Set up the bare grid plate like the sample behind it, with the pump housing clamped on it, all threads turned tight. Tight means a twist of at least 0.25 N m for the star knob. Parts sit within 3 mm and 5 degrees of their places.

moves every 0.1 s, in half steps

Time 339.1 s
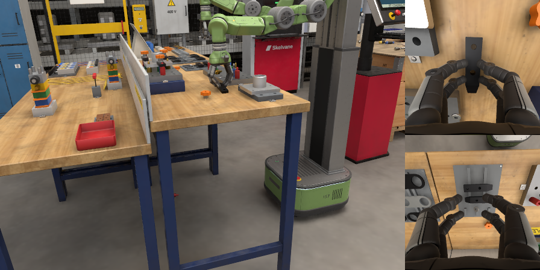C522 R504544772500600500528500404036t519474646i518526647m482526647r482474646e576506760 L518584603502600499404502472015t519514644i518484645m482481646r482520646e589517631

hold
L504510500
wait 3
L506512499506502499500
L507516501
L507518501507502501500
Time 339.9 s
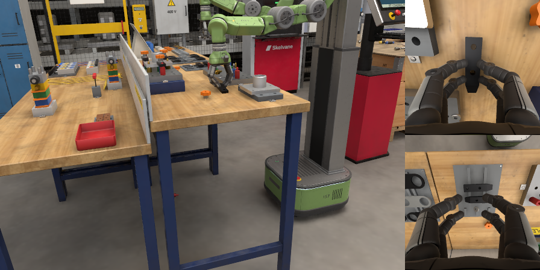C522 R504544772500600500528500404036t519474646i518526647m482526647r482474646e576506760 L518584603502600499404502472015t519514644i518484645m482481646r482520646e589517631

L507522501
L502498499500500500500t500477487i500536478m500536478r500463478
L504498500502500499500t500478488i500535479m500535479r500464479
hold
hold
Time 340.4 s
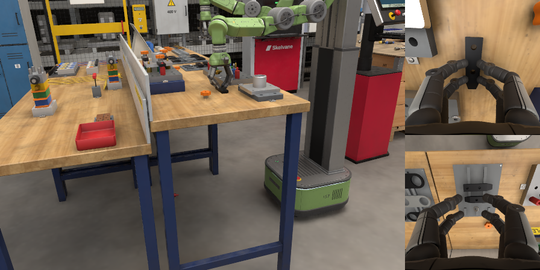C522 R503544771500600500528500404036t519474646i518526647m482526647r482474646e576506760 L518585603502600500404502473014t518514644i518484645m482484645r482517645e589517631

hold
hold
hold
L506500499504500500500t500481491i500531483m500531483r500468483
Lt500494497i500514494m500514493r500485493
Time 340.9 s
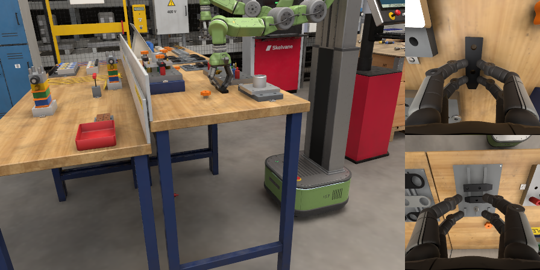C522 R504544771500600500528500404036t519474646i518526647m482526647r482474646e576506760 L518585603502600501404502473014t518514644i518484645m482484645r482517645e589517630

Lt500508501i500495500m500495500r500504500
Lt500513502i500488501m500488501r500510501
L503500501t500515503i500486502m500486502r500512502
Lt500511502i500491501m500491501r500509501
Lt500503501i500497501r500503501
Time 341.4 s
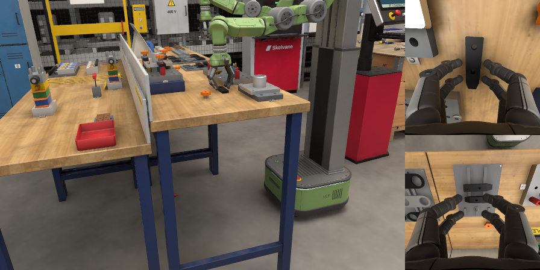C522 R504544771500600500528500404036t519474646i518526647m482526647r482474646e576506760 L519585603502600502404503473041t518529647i518472646m482472646r482528647e589517630

Lt500499500m500501500
Lm500501500r500499500
hold
Lt500499500
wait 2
L503482501
L503458501
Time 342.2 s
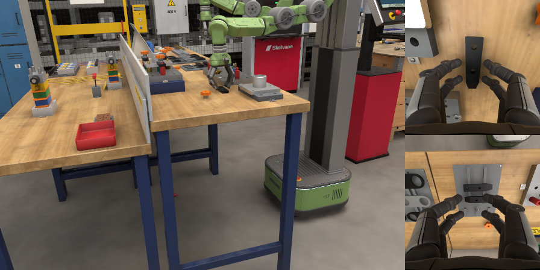C522 R504544771500600500528500404036t519474646i518526647m482526647r482474646e576506760 L519584603502600502404503473040t518528647i518472647m482473646r482527647e589516630

L505434504500498500500
L506416508500492500500t500499500i500501500r500499500
L509420522502478499500t500493500i500507500m500506500r500495500
L511440539504462498500t500495500i500511500m500510500
L514464558504444495500t500494500i500506500m500504500r500495500
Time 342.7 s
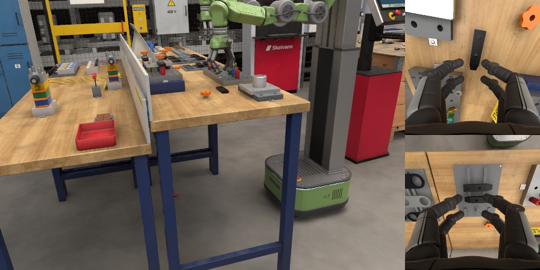C522 R504544771500600500528500404036t519474646i518526647m482526647r482474646e576506760 L520566608501600503409503458029t518523647i518478647m482477646r482524647e591509633

L514482571504432495500t500494500i500505500m500505500r500495500e514498531
L513492579504426495500m500503500r500495500e517508534
L514496580506424495500t500496499i500507498m500506499r500494498e516510532
L515494582506422495500t500490496i500516494m500515495r500485495
L513496583506422495500t500501500i500499500m500501500r500499500e514506531
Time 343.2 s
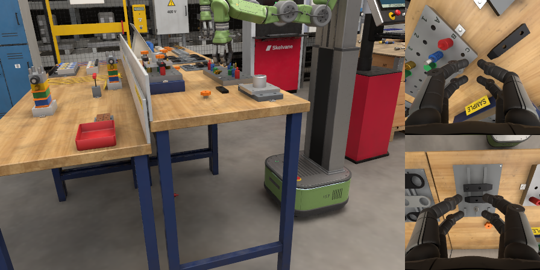C522 R504544771500600500528500404036t519474646i518526647m482526647r482474646e576506760 L522563628501600508455508411010t518514645i518488645m482487645r482514645e597510642

Re496504500 L509494583507422492500t500503501i500495502e509502531
L508492581507424492500e506504529
L506492582507424492500
L504494583506424490500e504500529
L504492583508424489500e498500528
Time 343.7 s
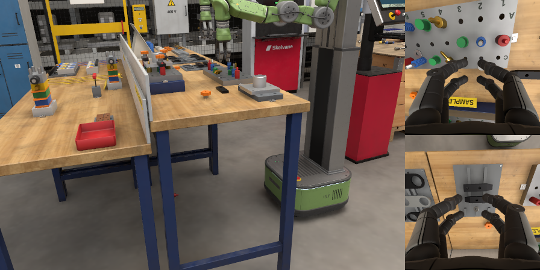C522 R504544771500600500528500404036t519474646i518526647m482526647r482474646e576507760 L524562651500599514525513404017t518517646i518484647m482484646r482517646e600511650

L503492580508424489500e498500528
L500492579507424487500e496496527
L498494580507424487500e494498528
L499506568505434488500
L500526552506448490500
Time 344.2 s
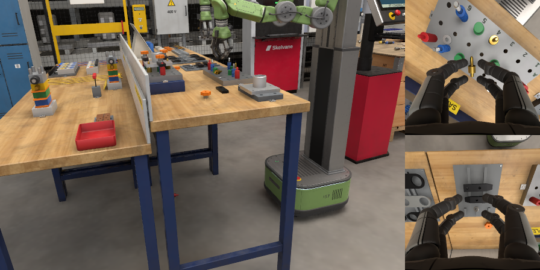C522 R504544772500600500528500404036t519474646i518526647m482526647r482474646e576507760 L523561672500598519580511441017t518517646i518483647m482484646r482517646e600511658

L500538531506466495500
L502534513502484499500
L502524504
L504516500500498500500
L504510500
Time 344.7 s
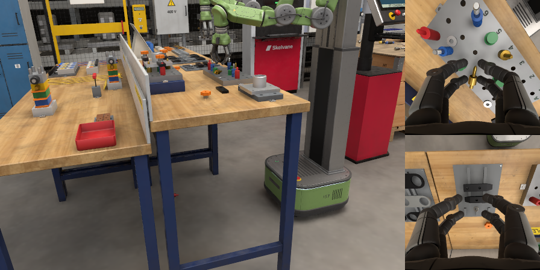C522 R504544771500600500528500404036t519474646i518526647m482526647r482474646e576507760 L523569677499598521589510456017t518517646i518483647m482484646r482517646e600514659

L502504499
L502502499
hold
hold
hold
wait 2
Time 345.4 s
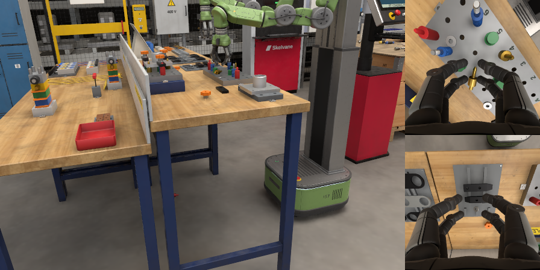C522 R504544771500600500528500404036t519474646i518526647m482526647r482474646e576507760 L522570677499598521589510456017t518517646i518483647m482484646r482517646e600514659

L503502496503502496500
L502508495505506493500e481502494
Re496500500 L502512495505506493500e478508493
L501512493505506493500
L502510495505506493500
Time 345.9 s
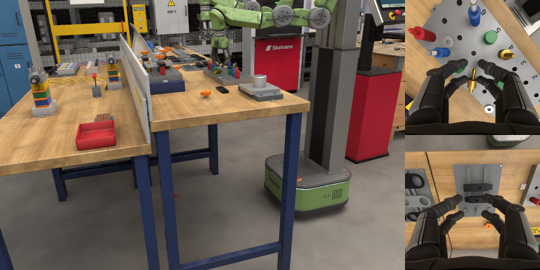C522 R504544771500600500528500404036t519474646i518526647m482526647r482474646e576507760 L522572676505597524588507452017t518517646i518483647m482484646r482517646e597515658

L504512495504506495500
L504518498
L504520498
L504520498500500500500
L504520498
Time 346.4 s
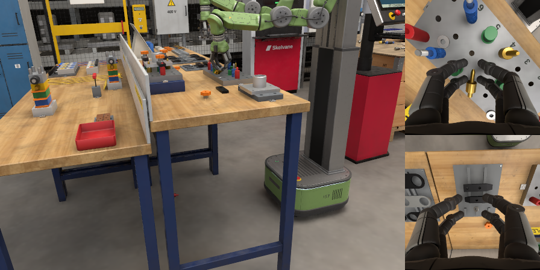C522 R504544772500600500528500404036t519474646i518526647m482526647r482474646e576507760 L523577676509596526586506450017t518517646i518483647m482484646r482517646e595516658

L502516499
L502510499500500500500
hold
hold
Lt500498500i500503500m500502500r500498500
Lt500496500i500505500m500504500r500496500
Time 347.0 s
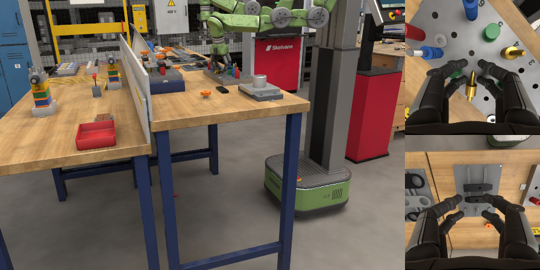C522 R504544771500600500528500404036t519474646i518526647m482526647r482474646e576507760 L522580676509596526586505450017t518516646i518484647m482484646r482516646e595517658

Lt500496500i500505500
Lt500496501i500505500m500504501r500496501
L504500498t500496501i500505500m500504501r500496501
Lt500495500i500505500m500505500r500496500
Lt500494500i500506500m500501500r500499500
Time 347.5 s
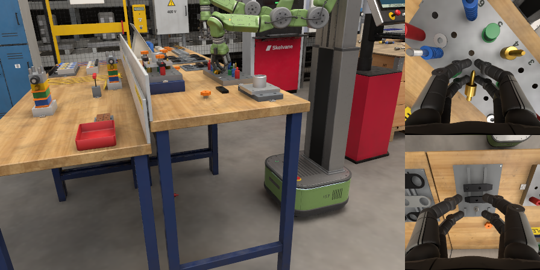C522 R504544771500600500528500404036t519474646i518526647m482526647r482474646e576507760 L522579676509596526587505450002t518509647i518491647m482488648r482512647e595517658

Lt500497499i500503499m500505498r500496499
Lt500496498i500505497m500509496r500492497
hold
Lt500498498i500503498m500507497r500494498
Lt500499499
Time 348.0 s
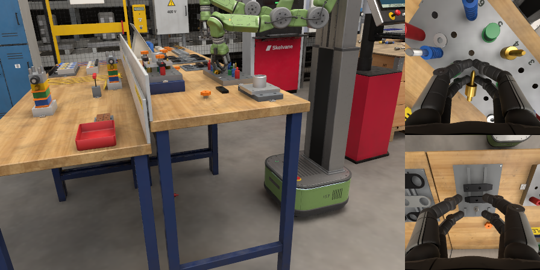C522 R504544771500600500528500404036t519474646i518526647m482526647r482474646e576507760 L522580676509596526587505450000t518507646i518494646m482489647r482511647e595517658

hold
L502500499
L501492497
L500484496
L499478494
L499476494
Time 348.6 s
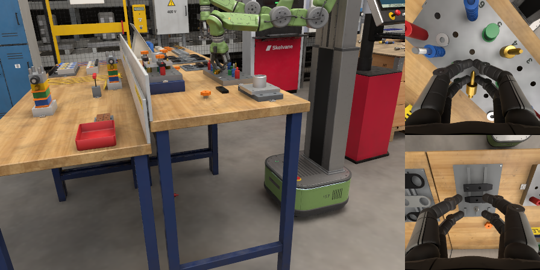C522 R503544771500600500528500404036t519474646i518526647m482526647r482474646e576507760 L522577675509596526587505450000t518507646i518494646m482490647r482512647e594516657

L501476493
L499474494
L499476494m500506498
L499478494
L501478493
